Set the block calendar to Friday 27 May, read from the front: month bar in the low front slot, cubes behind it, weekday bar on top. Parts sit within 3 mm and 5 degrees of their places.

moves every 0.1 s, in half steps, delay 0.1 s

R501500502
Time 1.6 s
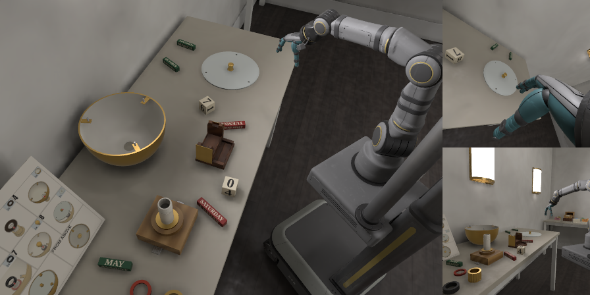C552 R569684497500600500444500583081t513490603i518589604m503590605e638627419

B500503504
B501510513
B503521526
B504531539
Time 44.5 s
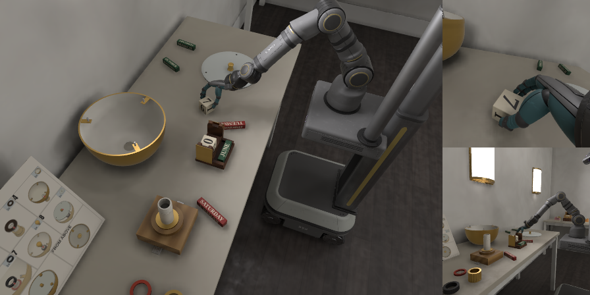C552 R499735489463587467434500575052t513507605i517572606m504570605e593642496

Rt500504500i500496500m500495500
Rt500504500i500496500m500495500
Rt500499500i500496500m499500500
Ri500495500
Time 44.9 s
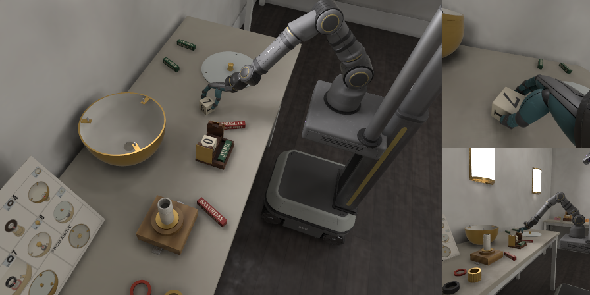C552 R499737489462587467434500575045t513510605i517568606m504565606e592643496

Ri500495500
Rt500501500i500499500m500499500
R500498500t500507499i500497499m501497499
R498496501t500512499i500494499m501496499
R499488503503496496500t501515499i500492499m500495499
R499478503507492492500i500492499
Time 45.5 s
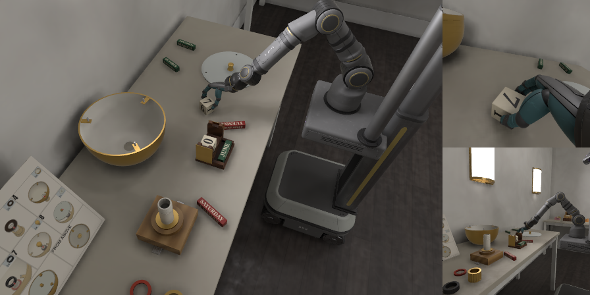C552 R499737489463587467434500575042t513510604i517565605m504565605e592643496

R500474500513482487500t501514498i500490498m500493499
R500474496520476481500
R502476495523470479500
R504480494527466478500t501515498m500495499
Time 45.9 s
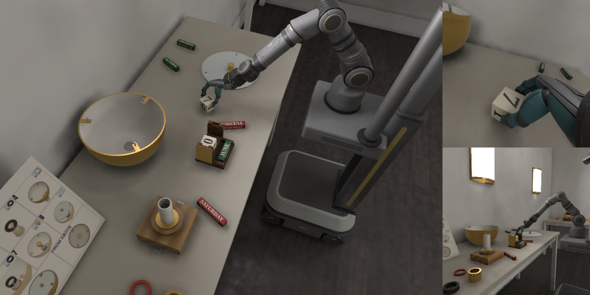C552 R499733489471591470428500570041t513510605i518564605m503564605e593642495

R504484496529466477500
R505486493529466478500
R505488493530466480500
R507490492531466482500
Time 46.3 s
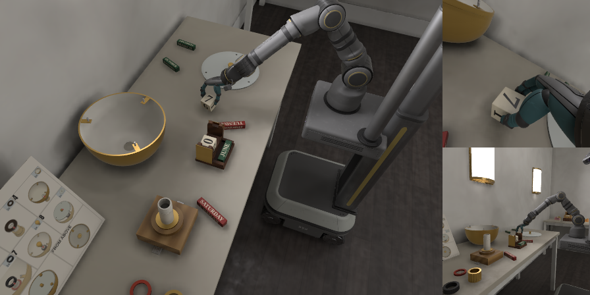C552 R500731488487597481417500555041t513510604i518564605m503564605e593642499

R507492492532466484500
R508492489533466486500
R508494489534466487500
R510496488535466489500
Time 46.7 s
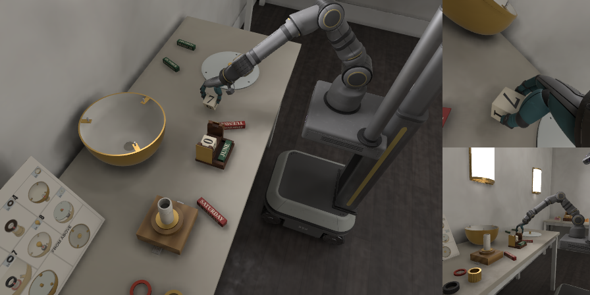C552 R502729487499600498407500538041t513510604i518564605m503564605e593642500

R509496491535466489500
R509496491536468491500
R511498490535468494500
R511500490536468495500
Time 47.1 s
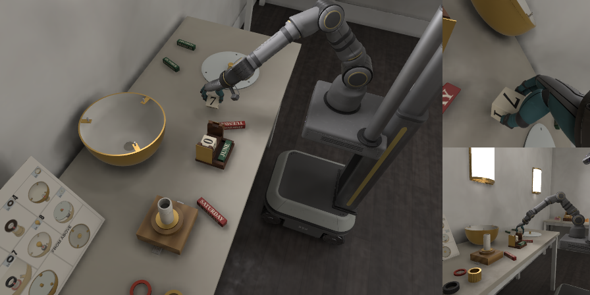C552 R503729486504598519402500519041t513510604i518564605m503564605e592643498

R511500490535466498500
R512502492536466500500
R513502491537466502500e504496487
R513504491537468502500
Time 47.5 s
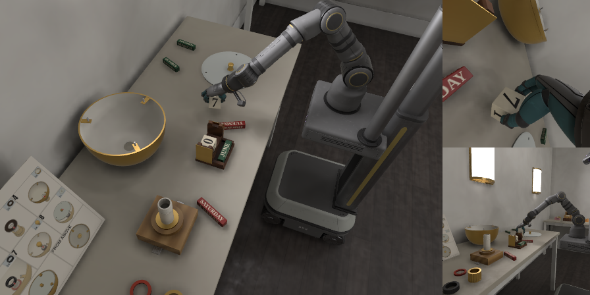C552 R505729484499591541400500497041t513510604i518564605m503564605e593642494

R513504491536468504500
R513506491535468507500
R514508493535466507500
R514508493536466509500t502515498
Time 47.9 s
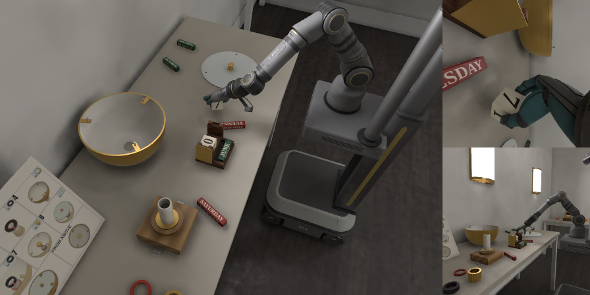C552 R507729483489582556402500481041t513510604i518564605m503564605e593642492

R513512494534468510500
R513514494533468512500
R513516494532468515500
R512518496532466515500
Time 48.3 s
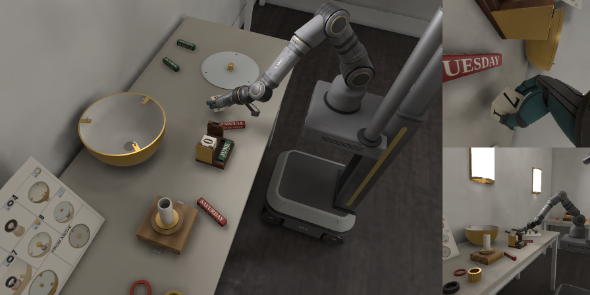C552 R508731483473568568407500462041t514510605i518564605m503564605e594641490

R509518496528470515500
R506518499522476513500
R504520500513484509500
R503522501
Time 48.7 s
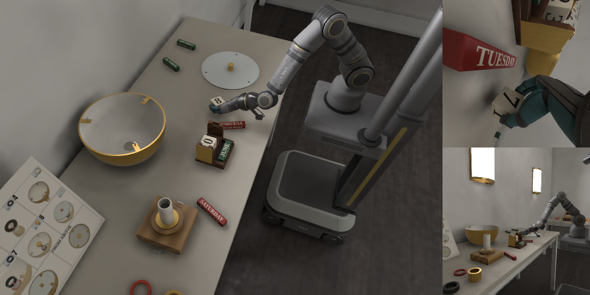C552 R509734482455553572415500447041t514510605i518564605m503564605e592643488

R501518502
R501514502
hold
hold
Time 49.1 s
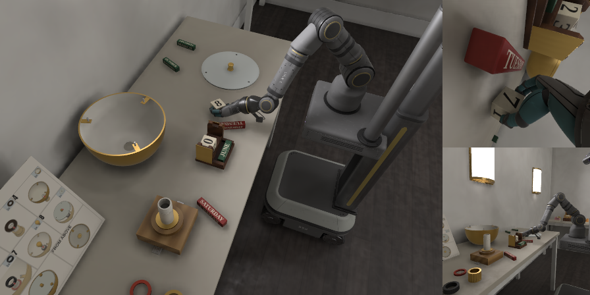C552 R510737482451550572417500444041t514510605i518564605m503564605e590645488

hold
R499502503t500511499i500493499m500496499
Rt500504500i500498500m500499500
Rt500499500i500501500m500501500
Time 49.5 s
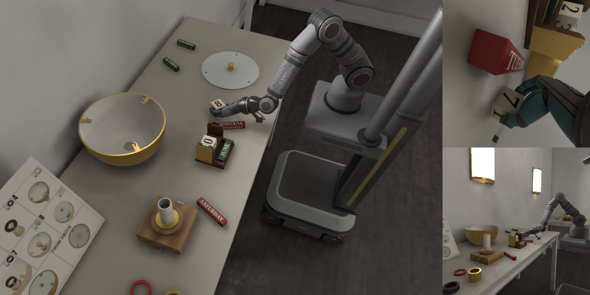C552 R510737482451550572417500444041t514510605i518564605m503564605e589645488

R501498502t501499500i500501500m500501500
R501484502497504499500t501498500i500502500m500502500
R499468503496508497500t501498500i500502500m500502500
R496456502490518494500t500495500i500506500m500507500
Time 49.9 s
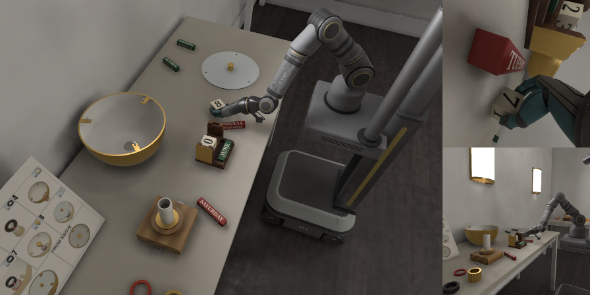C552 R510737482452550572417500444045t514508605i518566605m503566605e590645488

R496452502485528492500t499492500i500510500m500510500
R496454500479536490500t499495500
R496460500477538489500
R496462502475538490500
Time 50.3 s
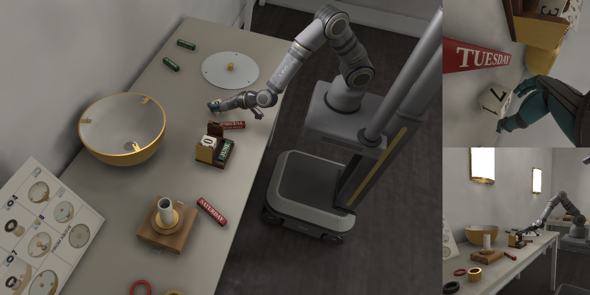C552 R509730482464557574410500456061t513502605i518575605m503575606e594642488

R495466503473538491500
R496470504472540494500
R496472504472540494500
R496476504473540496500
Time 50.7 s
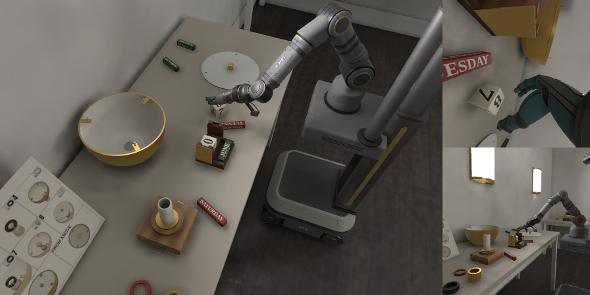C552 R509724482483569570403500477062t513501605i518576605m503576605e595641488

R496478504474540497500
R496482506473540500500
R496484506473540500500
R497488508474540502500
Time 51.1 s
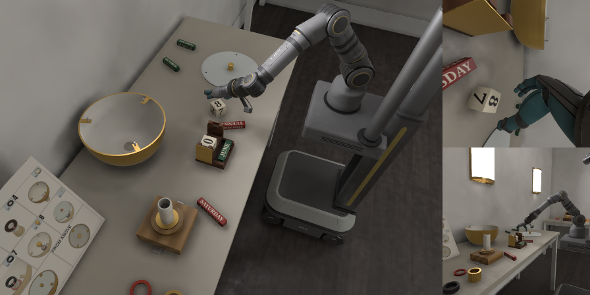C552 R509721482500580561400500500062t513501605i518576605m503576605e594641489

R497490508475540504500
R497496508474540506500
R497500508474538506500
R497504508475538508500
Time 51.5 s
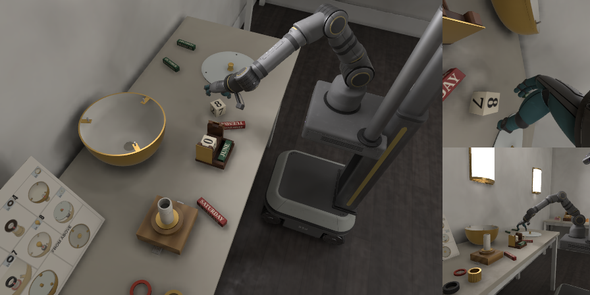C552 R509720483511588546403500523062t513501605i518576605m503576605e593642490

R497508508475538508500
R498512510476540510500
R500516509477540512500
R501520506478540513500
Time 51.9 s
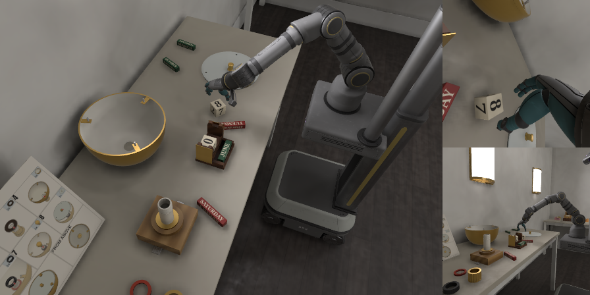C552 R509722484515595528412500547062t513501605i518576605m503576605e591644491

R501522506479540515500
R501526506479540517500
R501528506480540519500
R503532505480538519500
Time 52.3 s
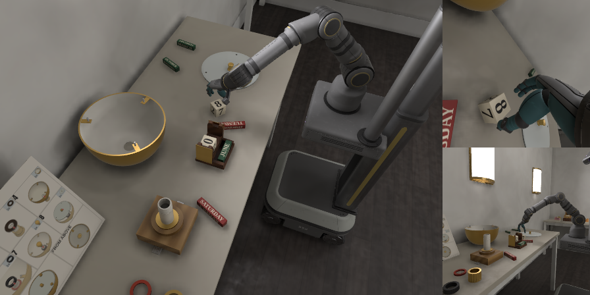C552 R509726484511598513425500566062t513501605i518576605m503576605e590645491

R503534505482538518500
R503532505486532516500
R502526504489524514500
R501516502494514510500
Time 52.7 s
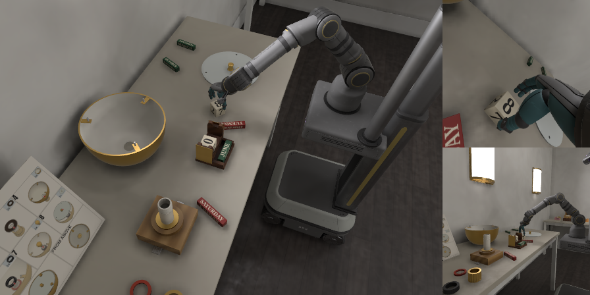C552 R509731484504600503439500579062t513501605i518576605m503576605e589646490

hold
hold
hold
hold
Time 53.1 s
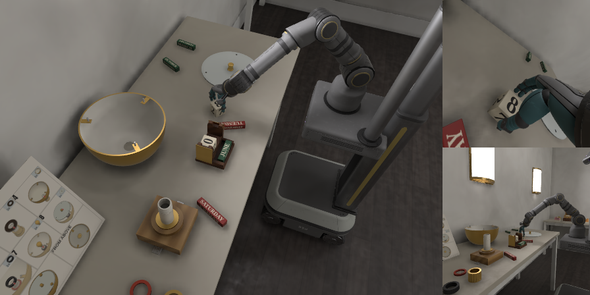C552 R509733484500600500444500583062t513501605i518576605m503576605e588646490

R501504502499502498500t500505500i500495500m500495500e495506507
R502510504
R500514504i500495500m500495500
R499512503t499504500i500495500m500495500
R501510502t499504500i500495500m500495500
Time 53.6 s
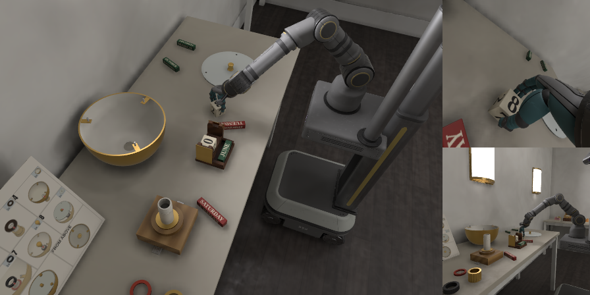C552 R509735484500600500445500583053t513506605i518571605m503571606e587647491

R501506502t500504500i500495500m500495500
Rt500504500i500495500m500495500
Rt500504500i500495500m500494500
Rt500501500i500499500m500499500
